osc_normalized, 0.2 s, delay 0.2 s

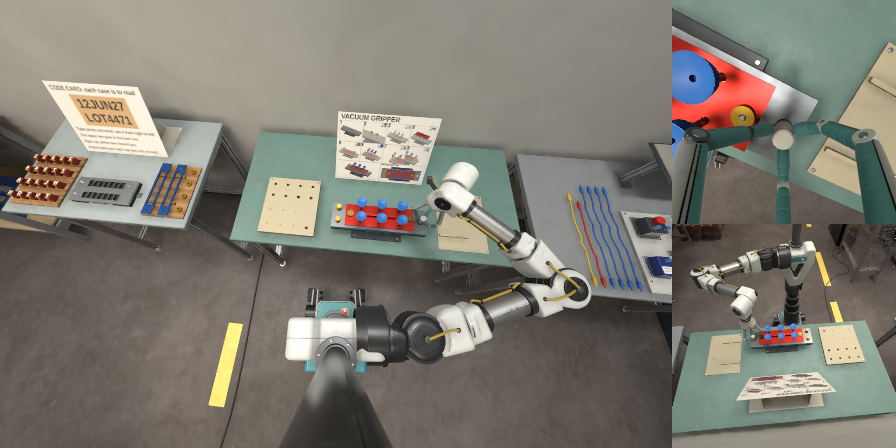R 453 -356 112, -1 0 -100, -14 -99 0, 27, tips 0 -20 199, 17 10 199, -17 9 199. Base. Camera 99 -9 957, 36 1 -93, 1 -100 -1

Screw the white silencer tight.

[-0.001, -0.004, 0.002, 0.014, 0.003, 0.565, 0.63, 0.000, -0.009, 0.007, 0.003, 0.002, 0.007, -0.002, 0.007, 0.000, 0.000, 0.000, 0.000]
